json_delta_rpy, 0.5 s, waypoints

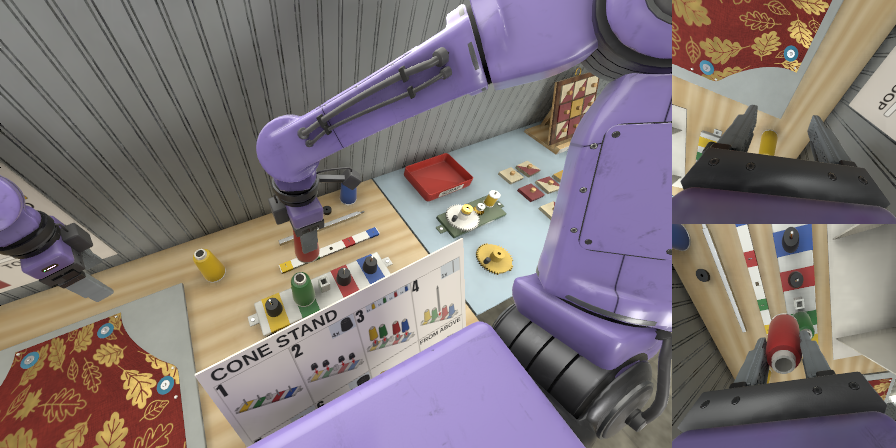R 408 -99 196, 1 0 -100, -100 0 -1, 44. L 500 278 172, 0 0 -100, 97 25 0, 72. Base. Head -25 54. Camera 117 -31 635, 53 -25 -81, -42 -91 0

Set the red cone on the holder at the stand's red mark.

{"right": {"position": {"x": -39.4, "y": -69.2, "z": -34.6}, "rotation": {"roll": -0.3, "pitch": 0.4, "yaw": 0.0}, "grip": 0.36}, "left": {"position": {"x": 0.2, "y": -0.1, "z": 0.1}, "rotation": {"roll": 0.1, "pitch": 0.0, "yaw": 0.0}}}
